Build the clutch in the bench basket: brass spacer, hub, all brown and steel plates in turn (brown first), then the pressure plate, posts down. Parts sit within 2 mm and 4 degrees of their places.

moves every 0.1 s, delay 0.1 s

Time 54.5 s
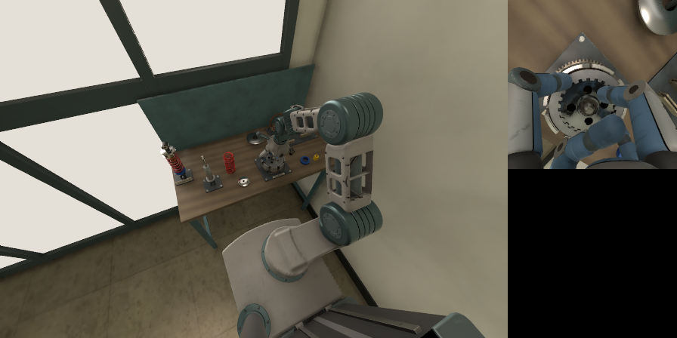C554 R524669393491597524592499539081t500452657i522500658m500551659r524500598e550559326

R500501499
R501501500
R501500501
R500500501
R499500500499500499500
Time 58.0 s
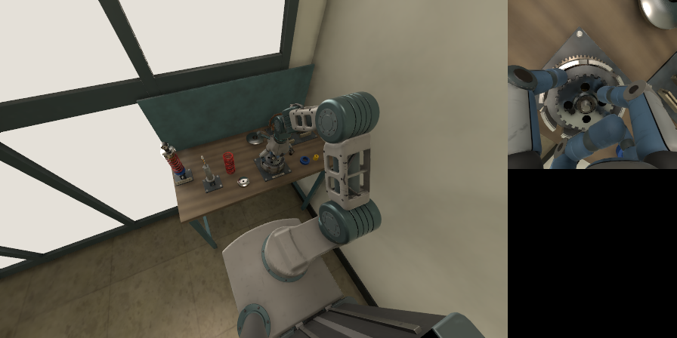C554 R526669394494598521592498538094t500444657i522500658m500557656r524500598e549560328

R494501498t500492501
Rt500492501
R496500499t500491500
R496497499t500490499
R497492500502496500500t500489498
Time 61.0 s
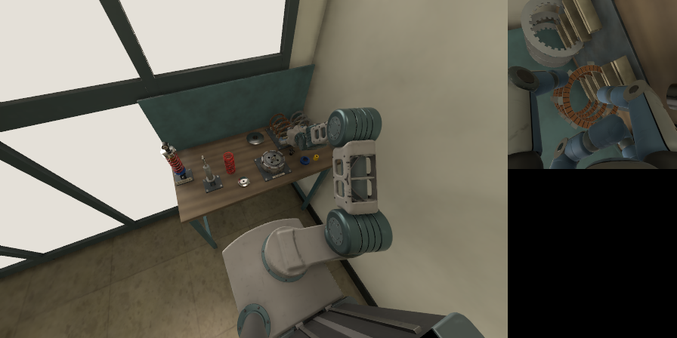C554 R552667433491557582415539464093t500446657i522500658m500558657r524500598e562572335

hold
Rt500490500m500504500
hold
hold
hold
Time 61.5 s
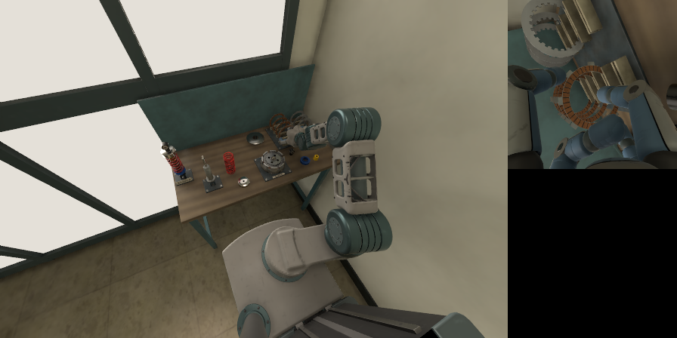C554 R552667433491557582415538464102t500439658i522500658m500560657r524500598e562572335

hold
hold
hold
hold
hold
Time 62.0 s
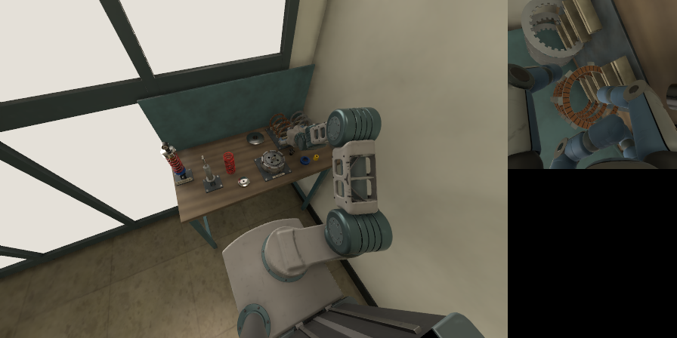C554 R552667433491557582415538464106t500436657i522500658m500561657r524500598e562572335

R499503502
R498506505
R497511509
R495513511
R495511511
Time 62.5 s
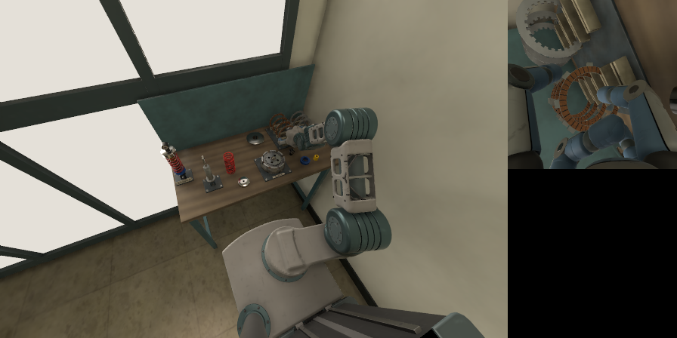C554 R551669435491557582415538464106t500436657i522500658m500561657r524500598e561575338

R496507509
R498503506
R499501503
hold
hold
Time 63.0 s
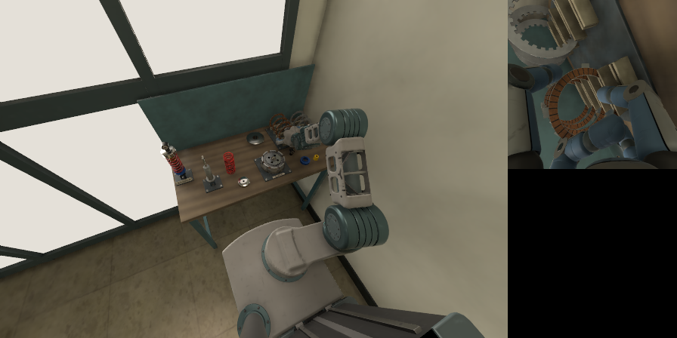C554 R549673439491557582415538464106t500436657i522500658m500561657r524500598e560578342

Rm500501500
hold
Rm500502501
Rt500506500m500486501
Rm500485500
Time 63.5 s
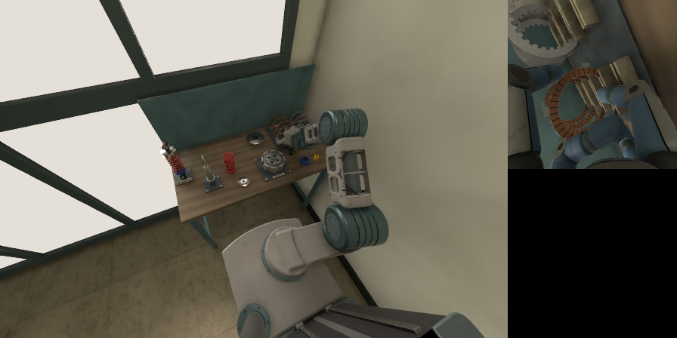C554 R549672439491557582415538464107t500436657i522500658m500562657r524500598e559578342

Rm500483499
Rm500483498
Rt500504500m500483498
Rt500507500
Rt500512500
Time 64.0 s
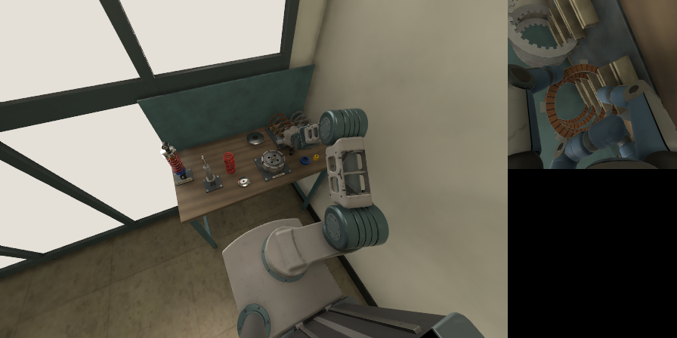C554 R549672439491557582415538464095t500438658i522500658m500551658r524500598e560578342

Rt500516499m500486497
Rt500520498
Rt500523497
hold
hold
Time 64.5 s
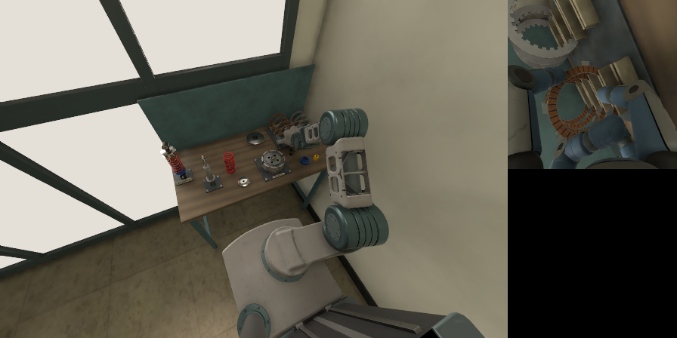C554 R549672439491557582415539464095t500442658i522500658m500555658r524500598e560578342

hold
R499499500
R499496500
R500491500
R500485500500500501500
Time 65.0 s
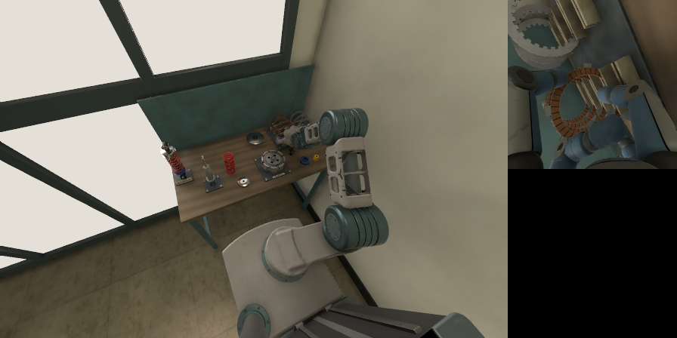C554 R549672439491557582415539464095t500445657i522500658m500559658r524500598e559577342

R500480499500501502500
R500477496499502504500
R498477492498506511500
R496480488496512519500
R493486484494517528500
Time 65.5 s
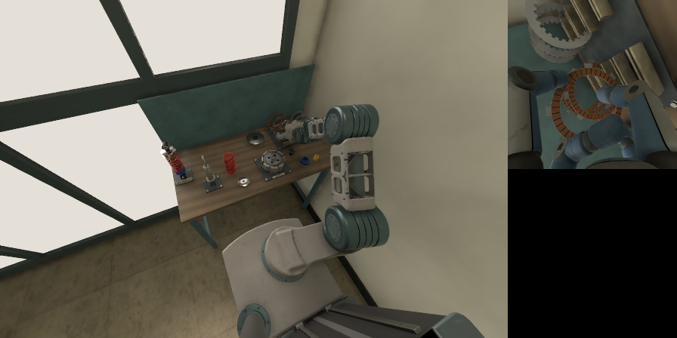C554 R549661437490557581411531467095t500446657i522500658m500559658r524500598e560570336

R490490481492521534500e501488482
R490493479490524537500e501490481
R489495478490526538500
R489496478489527538500
R489496478489527537500
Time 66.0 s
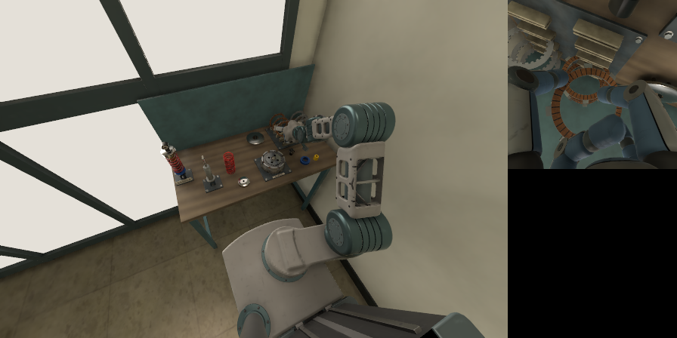C554 R544656427486561578405471506095t500446657i522500658m500559658r524500598e560564327

R489496478489527537500
R489496478489528537500
R489496478488528537500
R489496478488528536500
R489496478487529535500
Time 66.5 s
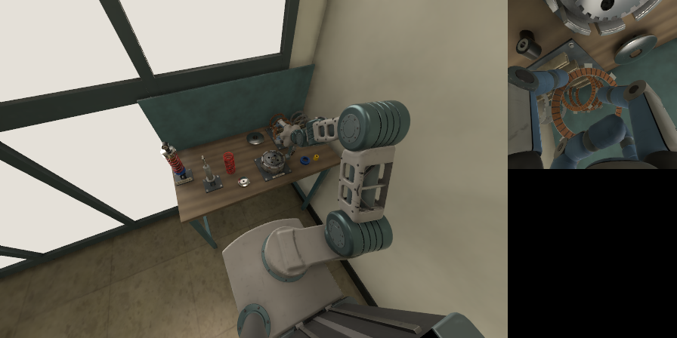C554 R538654415481565573458427554095t500446657i522500658m500559658r524500598e560558319

R489497478487529535500e500494482
R489499478485530534500
R489502478484530533500
R488506480482531531500
R489511479481531529500
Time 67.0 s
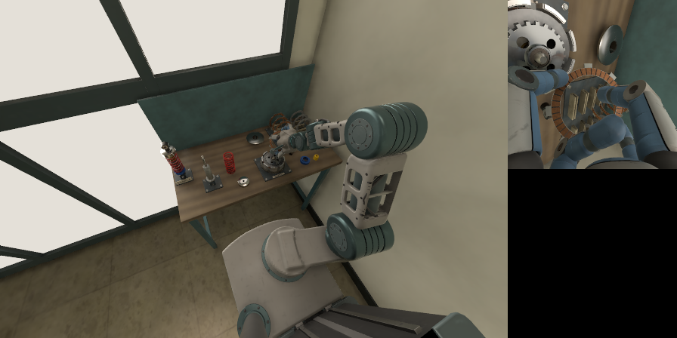C554 R532653403477570568538443572095t500446657i522500658m500559658r524500598e559554312

R489512480481531526500
R490514481482529523500
R492515486485524518500
R495514489489517513500
R497511494494510507500
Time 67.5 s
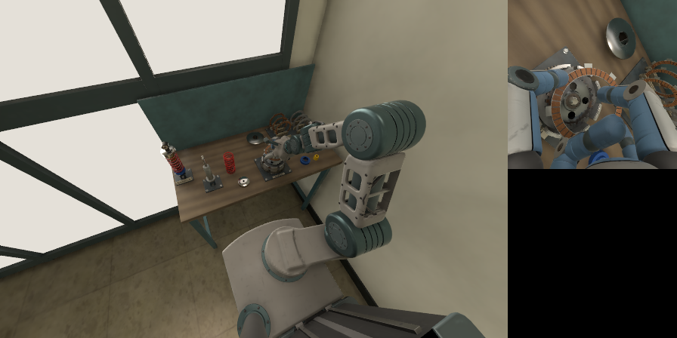C554 R527659393477579557585489551095t500446657i522500658m500559658r524500598e557554311

R498508497
R499505499499501500500
hold
hold
hold
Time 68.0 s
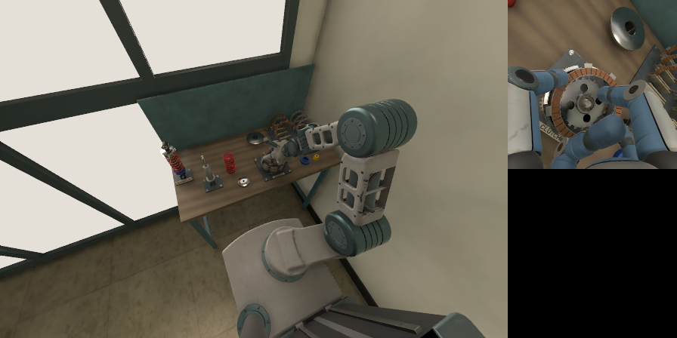C554 R526664391477581553592500540095t500446657i522500658m500559658r524500598e556555314

R500501500500499501500
R500504500e501504501
R500507500e499507503
R499509500499499500500
R499509500
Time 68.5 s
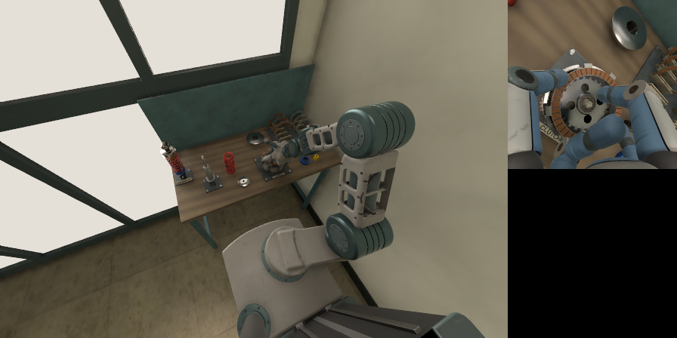C554 R526666391476581553591501540095t500446657i522500658m500559658r524500598e556556314

R500507500499499500500
R500505499
R500503500
hold
hold
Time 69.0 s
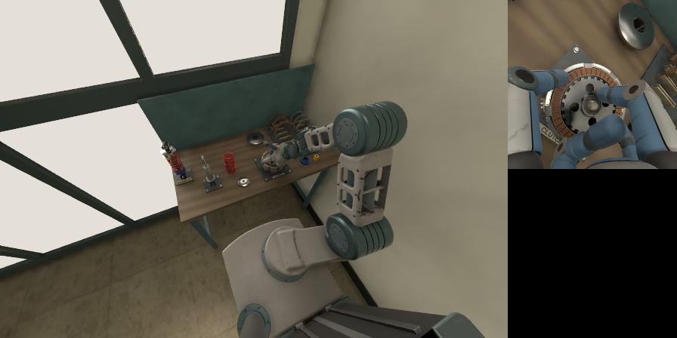C554 R525669391475582552591502542095t500446657i522500658m500559658r524500598e556558317

Rt500494500
Rt500490500
Rt500488500
Rt500490500m500509500
Rt500501500m500516500
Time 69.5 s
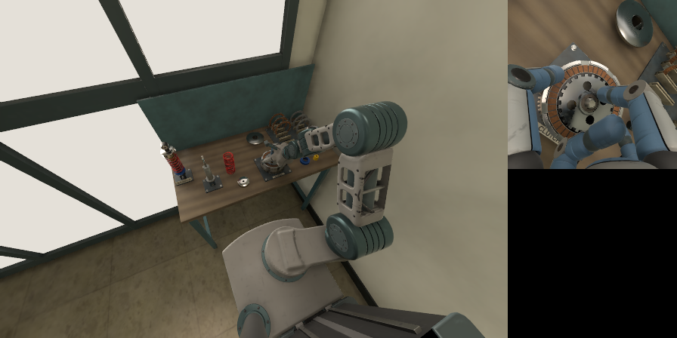C554 R526669391476582552591501541098t500437657i522500658m500553658r524500598e556558317

Rt500505500m500518499
Rt500507500m500511499
Rm500499500
Rm500494500
Rm500493500
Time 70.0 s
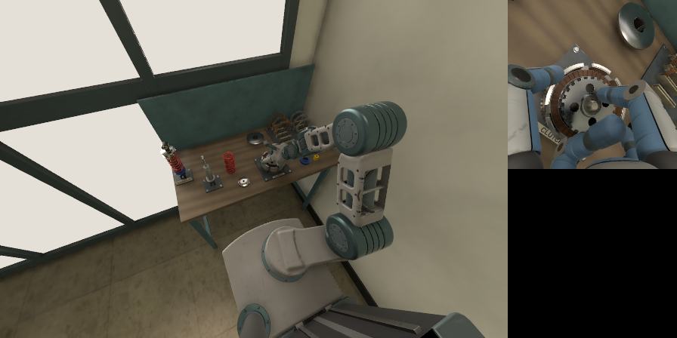C554 R525669391475582552591502542111t500440657i522500658m500569658r524500598e556558317

hold
hold
hold
R500497500m500499500
R501493501501498500500
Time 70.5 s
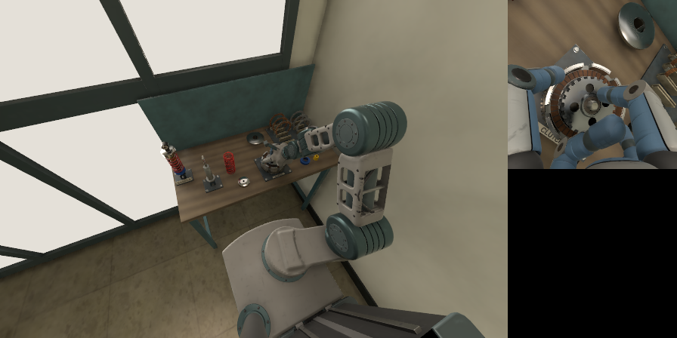C554 R525669391475582552591502542104t500440657i522500658m500563658r524500598e556558317

R505487506504493497500
R511483512508487493500
R519479519514478488500
R526477525519470483500
R531480530523465478500
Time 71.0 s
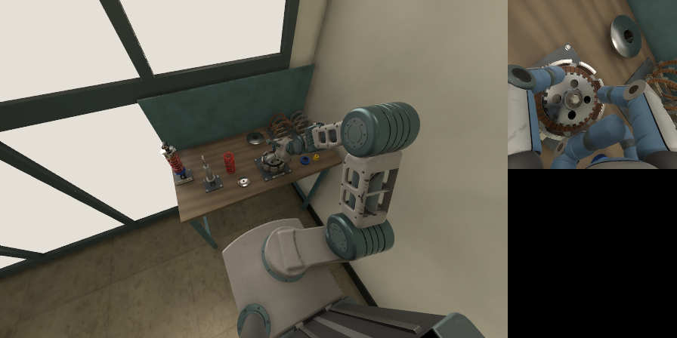C554 R530662396472578556581487558104t500440657i522500658m500562658r524500598e560556314

R533485534524463474500
R534493536524463471500
R534500536524463469500e523523519
R534507536523463467500
R535511536522464466500
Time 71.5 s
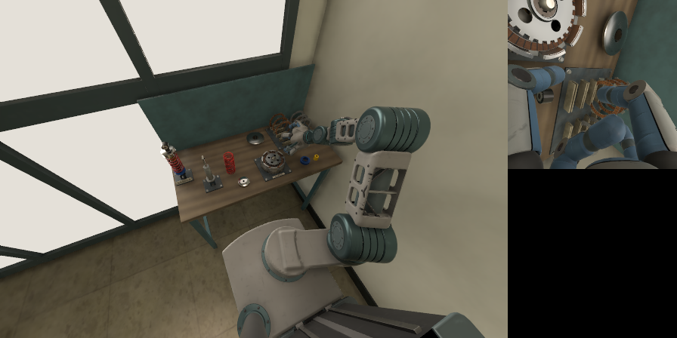C554 R547656413466567566513434574104t500440657i522500658m500562658r524500598e571562320

R534513537522465465500
R534513537523465465500
R534512536523466465500
R535513536522466465500
R533513536521467464500
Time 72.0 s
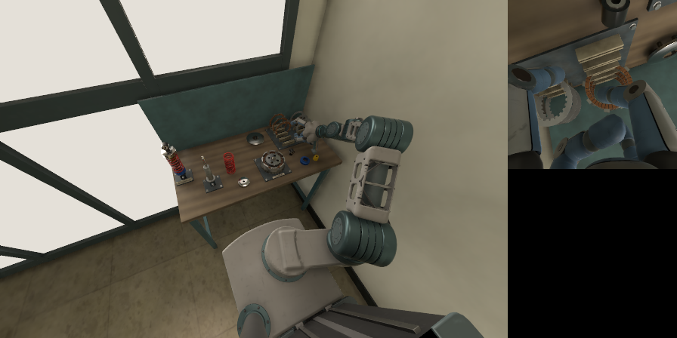C554 R565662433463562569432431525104t500440657i522500658m500562658r524500598e583579333

R531514536520469465500e516541522
R525515533517474471500
R518516529513481478500
R508515523508488486500
R500513518504494493500
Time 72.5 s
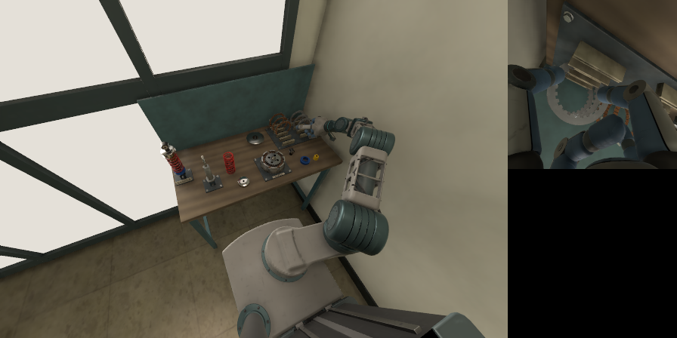C554 R579670451461562569408480466104t500440657i522500658m500562658r524500598e591599346

R497510513
R497506509
R498502505501501500500
R499500503
hold
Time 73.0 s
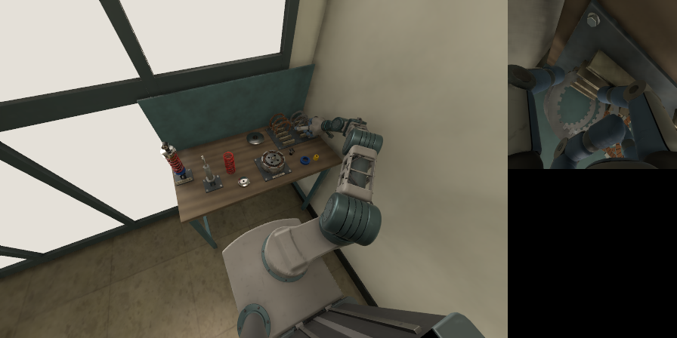C554 R579674457461561569409487461104t500440657i522500658m500562658r524500598e591605351

hold
hold
Rt500511500m500489500
Rm500488500
Rt500509500m500488500
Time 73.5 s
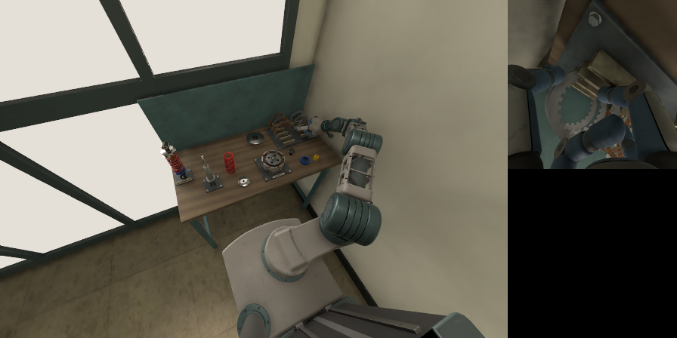C554 R579674457462561569409487461101t500442658i522500658m500561658r524500598e590605351

Rt500508500m500489500
Rt500507500m500490500
Rt500507499m500489499
Rt500506499
Rt500505499
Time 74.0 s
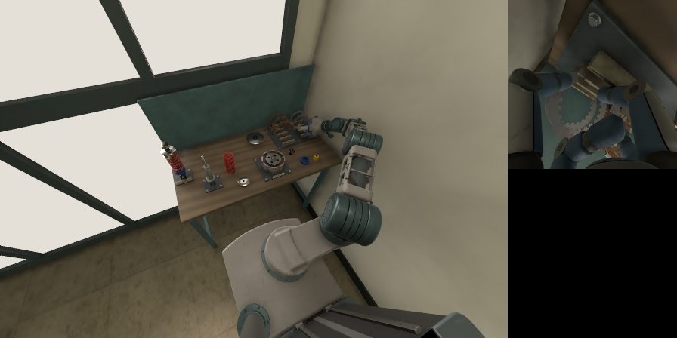C554 R579674457462561569409487461082t500451658i522500658m500552658r524500598e590605351

Rt500504498
Rt500503498
hold
hold
hold
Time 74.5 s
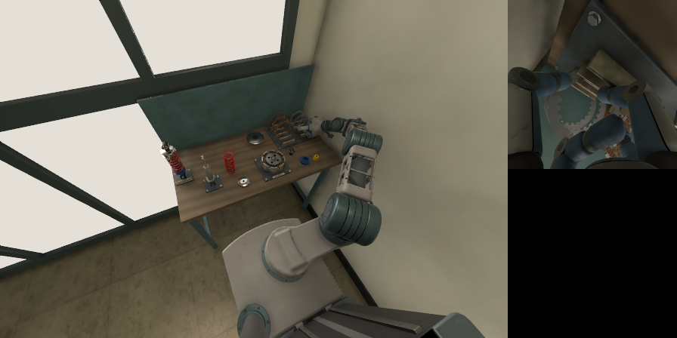C554 R579674457461561569409487461082t500450657i522500658m500551658r524500598e591605351

R500497501
R500494501
R500489501
R500484500
R499480497499502501500
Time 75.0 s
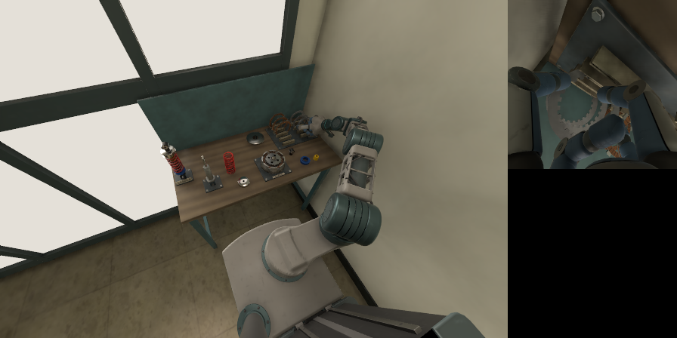C554 R579672457461561569409487461082t500450657i522500658m500550658r524500598e590604351

R497477494497504504500
R491476487494509510500
R485478480490515516500
R478482473487522523500
R473487468484527528500e485467475
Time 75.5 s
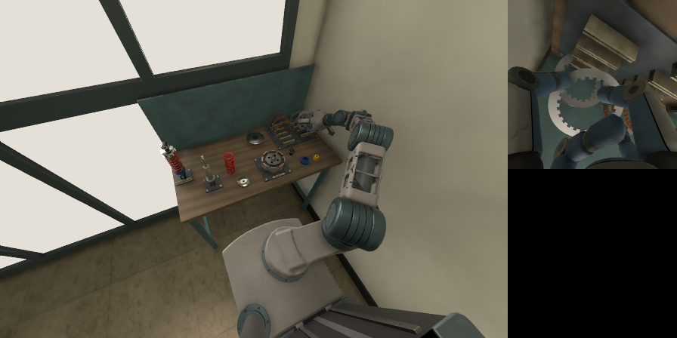C554 R575661452462562569407472475081t500450657i522500658m500550658r524500598e588592345

R470492466481529531500
R470495465480530532500
R470498465480531532500
R470499465480532531500
R470500465480533530500
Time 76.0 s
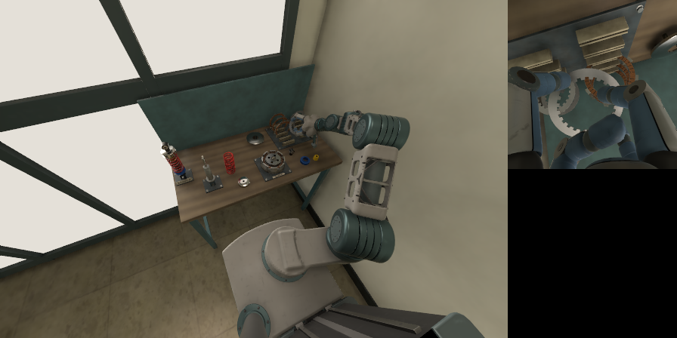C554 R562657436465564568434431530081t500450657i522500658m500550658r524500598e579575332

R469501465480533530500
R469501466480533529500e480481480
R470501466480533528500e481484480
R471501467478534525500e479482483
R471500469475535521500e478483486
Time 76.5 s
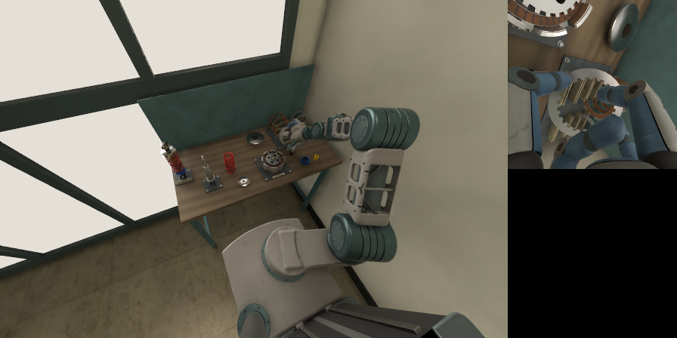C554 R546657418469570565507434575081t500450657i522500658m500550658r524500598e569563322

R471501472472535516500
R473499473470535512500
R474501475470534508500
R476503478472533504500
R481506483478527501500
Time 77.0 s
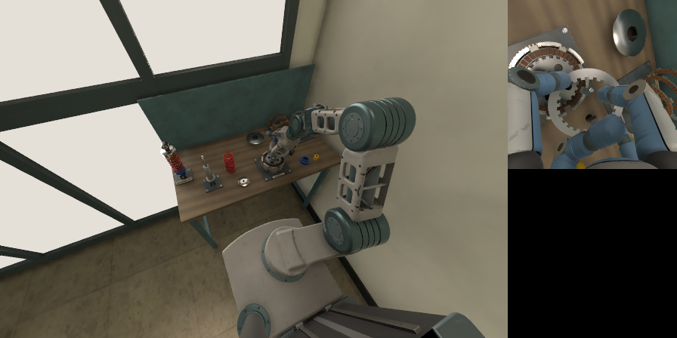C554 R531658400482590540575486565081t500450657i522500658m500550658r524500598e558556318

R486507488484520500500
R493508493490512500500
R497507497
R499504499
R499501500500500500500
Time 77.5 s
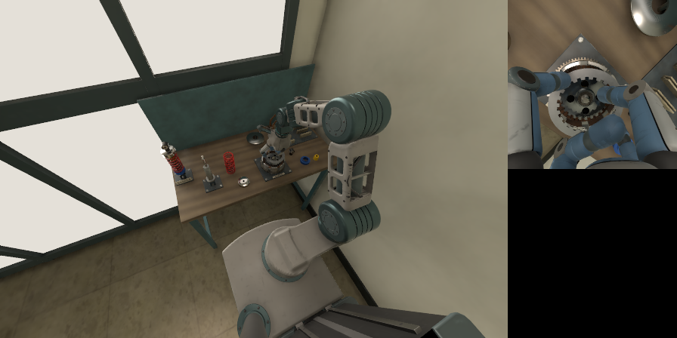C554 R525661393491598520592500539081t500450657i522500658m500550658r524500598e552557325

hold
hold
hold
R500503500
R500506500501500500500
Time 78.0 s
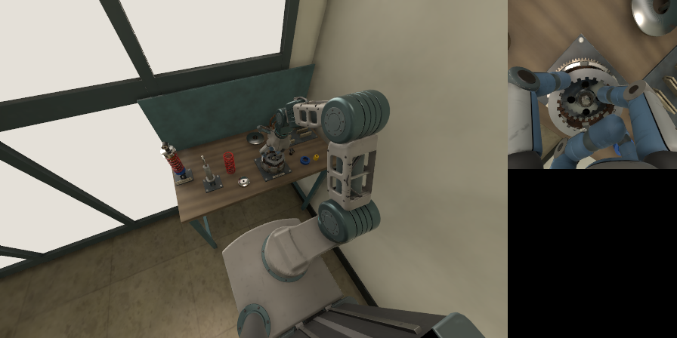C554 R525662393491598520592500539081t500450657i522500658m500550658r524500598e551557325

R500510500502500500500
R500512499502500500500
R500511499502501500500
R501508500
R501505500
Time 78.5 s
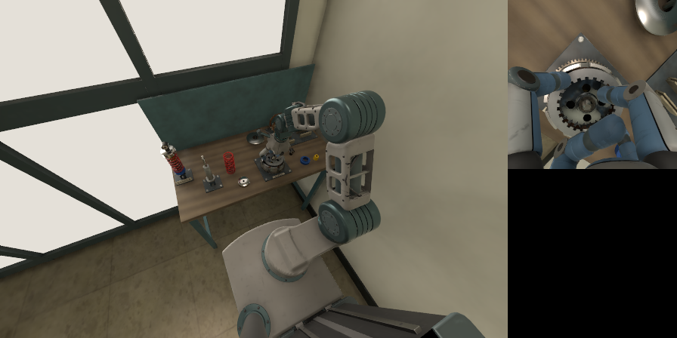C554 R525667393491597523592499539081t500450657i522500658m500550658r524500598e551558326

R501504500
R500502500
R499501500
R500500500
R501500500500499500500
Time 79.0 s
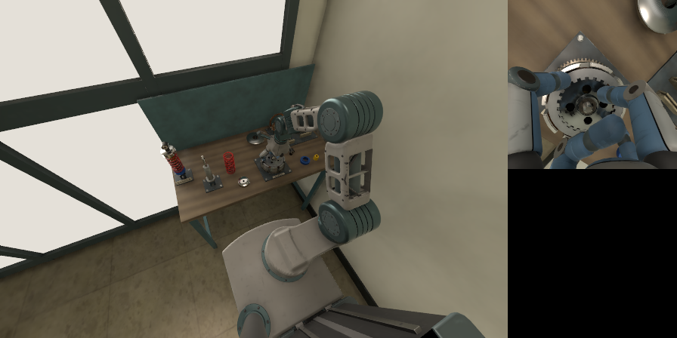C554 R525669393491597523592499538081t500450657i522500658m500550658r524500598e550558327

R501500500500500500500
R500501501
R499501501
R499500500499499499500
hold
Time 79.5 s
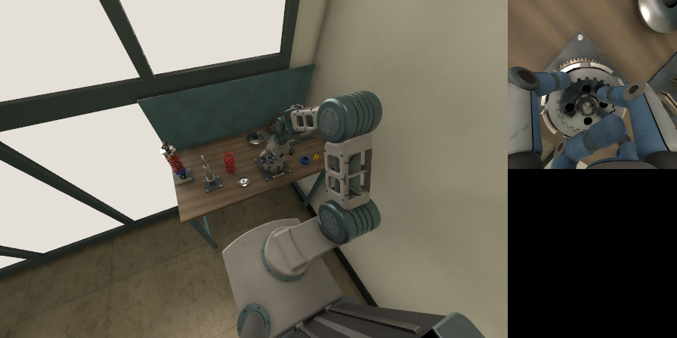C554 R525669394491597523592499538081t500450657i522500658m500550658r524500598e550559327

R500501500499501500500
R501501500499501500500
R500500501499499499500
R499500501499499499500
R499500500499500499500
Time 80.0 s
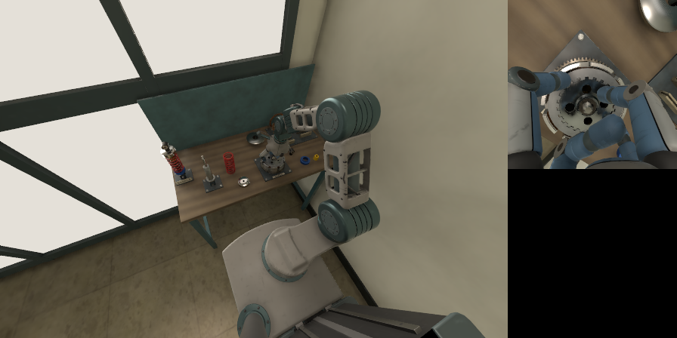C554 R525669394492597521592499539081t500449657i522500658m500549658r524500598e550559328

R500500500
hold
hold
R500500499
R500500499501501500500
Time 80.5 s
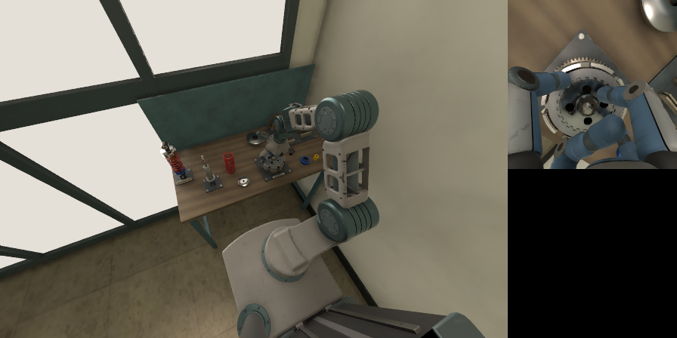C554 R525669394493598520592498539081t500449657i522500658m500549658r524500598e549559329

R500500499501500500500
R501500500
R500500501
hold
R499500500
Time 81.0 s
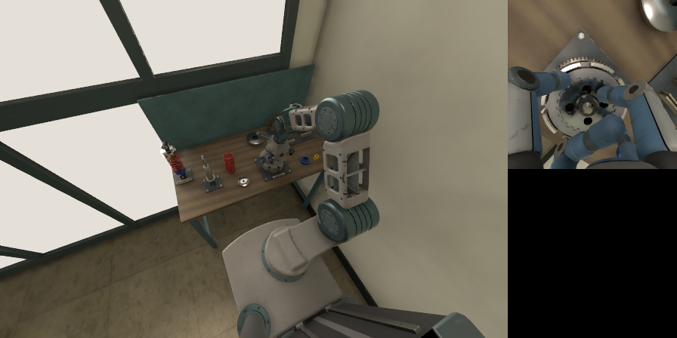C554 R525669393493598521592498539081t500449657i522500658m500549658r524500598e549559329

hold
R500500500499500500500
hold
hold
R500500500
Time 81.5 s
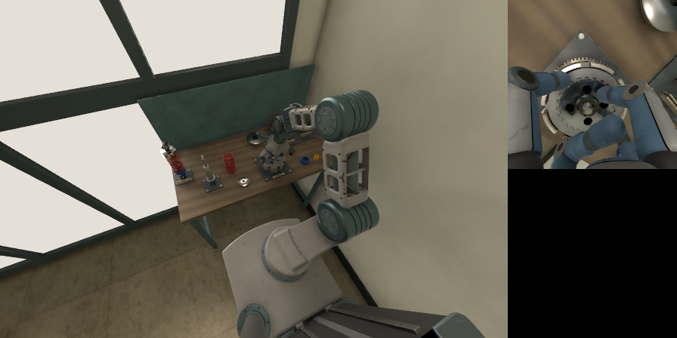C554 R525669394493598520592498539081t500449657i522500658m500549658r524500598e549559329

hold
hold
Rt500494502m500500499
Rt500491502m500501498
Rt500489502m500502498
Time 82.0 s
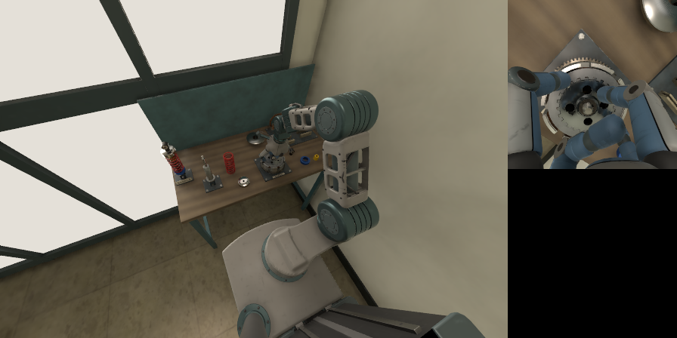C554 R525669394493598520592498539081t500449657i522500658m500549658r524500598e549559329

Rt500489501
Rm500503500
Rt500490500
Rt500491499m500502502
Rt500492498m500500502
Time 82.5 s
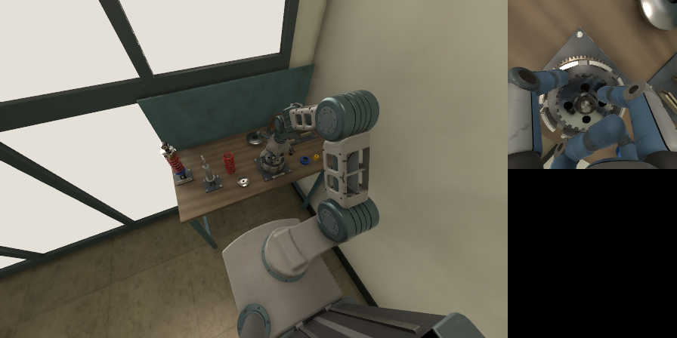C554 R525669394493598520592498539085t500446658i522500658m500549656r524500598e549559329

Rt500493497m500498502
Rt500495498m500499502
hold
Rt500503503m500502499
Rt500506504
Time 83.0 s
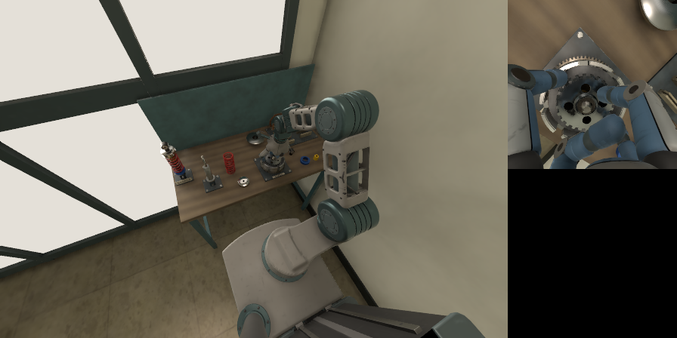C554 R525669394493598520592498539084t500445655i522500658m500547659r524500598e549559329

R498499500t500508506m500502499
R499496500t500503505
R501491501502497500500t500498502
R503486504506492500500t500495498
R505482508512484499500t500496496
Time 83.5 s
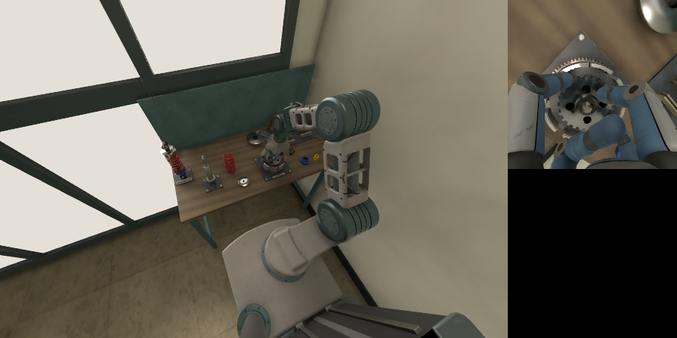C554 R525667394493598521591498540080t500451662i522500658m500549658r524500598e550558328

R508479512519476498500e515494475
R511479516525469497500e518495474
R513480519529465494500t500499499
R513485522530463490500
R513491524528462486500
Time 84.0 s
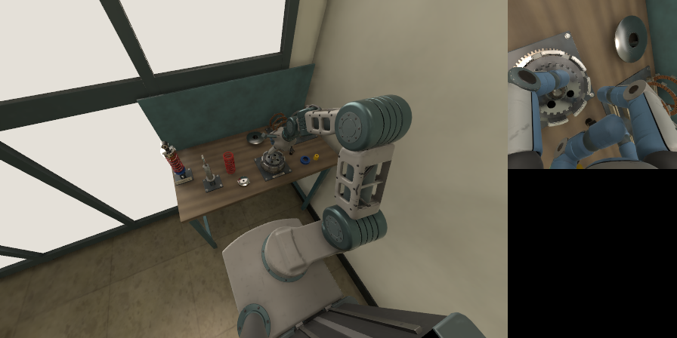C554 R528657401483588545569478569084t500447658i522500658m500549658r524500598e557555317

R515498527525462482500
R516504530522461478500e518520519
R516509530521461475500
R516511529521462473500
R515513531521462472500
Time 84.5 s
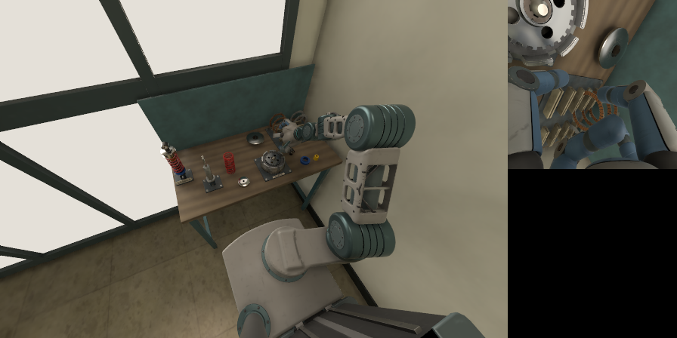C554 R536656416466569564491430571084t500446658i522500658m500549658r524500598e566562323

R514513531522462472500
R516512530524463473500
R516512530525464474500
R514512529525467475500
R513511525523471478500e517536517
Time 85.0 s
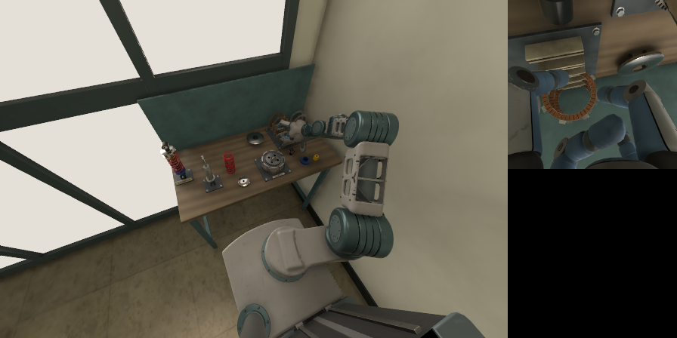C554 R544662433455562564425435510084t500446658i522500658m500549658r524500598e575577337

R510509519519478483500
R508506513513485488500
R503503508507492493500
R500501503503497498500
hold
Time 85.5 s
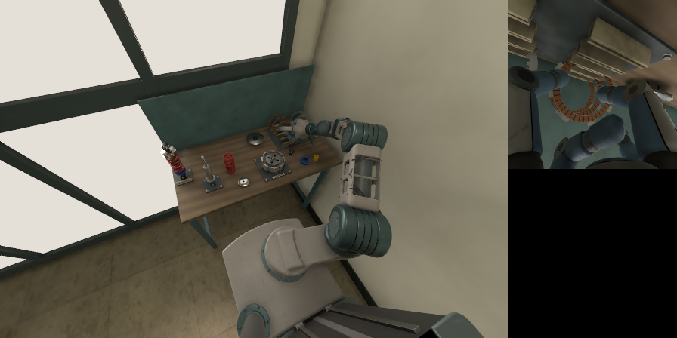C554 R548667442448557563415461465084t500446658i522500658m500549658r524500598e581591344

hold
hold
Rt500490500m500513500
hold
Rt500491500
